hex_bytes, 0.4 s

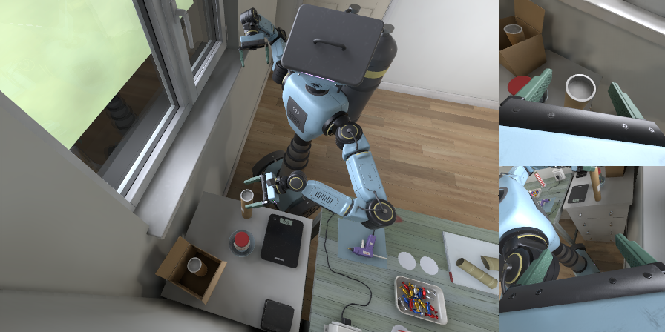R 37 673 998, 14 57 -81, -99 11 -9, 110. L 5 848 383, -88 47 -6, -6 1 100, 98. Camera 1094, 1 85 52, 100 -1 0

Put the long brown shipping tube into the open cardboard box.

80080080080080080000070F7FF8E98007FA7F72EA
